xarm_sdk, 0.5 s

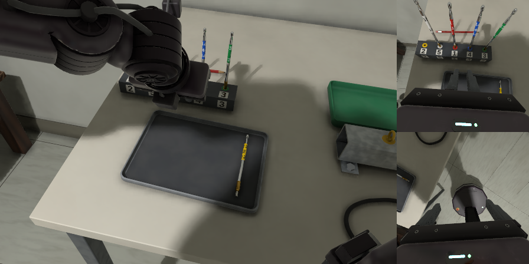R 369 72 185, 0 0 -100, 0 -100 0, 110. L 408 505 82, 36 46 -81, 79 -61 0, 19. Camera 248 114 441, 30 60 -74, 91 -42 3
right.set_servo_cartesian([368.8, 71.6, 185.2, 179.9, 0.1, 0.0])
right.set_gripper_position(850)
left.set_servo_cartesian([407.6, 504.8, 82.0, -179.8, -35.8, 52.0])
left.set_gripper_position(144)

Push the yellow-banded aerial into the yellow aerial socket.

right.set_servo_cartesian([368.8, 71.3, 185.1, 179.9, 0.1, 0.1])
left.set_servo_cartesian([423.0, 427.0, 72.3, -179.8, -14.1, 51.8])
